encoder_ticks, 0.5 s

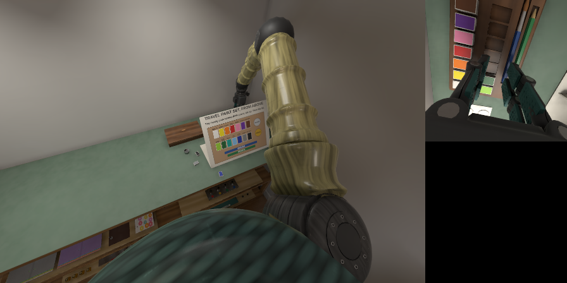R joints 119 32 -14 69 -4 -45 71, 773 -713 60, -1 -1 -100, -97 24 0, 33. Torso joints 660. Base. Head -33 48. Camera 117 -45 727, 56 -37 -74, -55 -83 0
3397,2418,1887,2829,2006,1534,2861,33,660,0,0,2048,1667,2590

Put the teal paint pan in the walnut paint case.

3422,2370,1731,2900,2103,1542,3169,32,659,0,0,2048,1668,2590
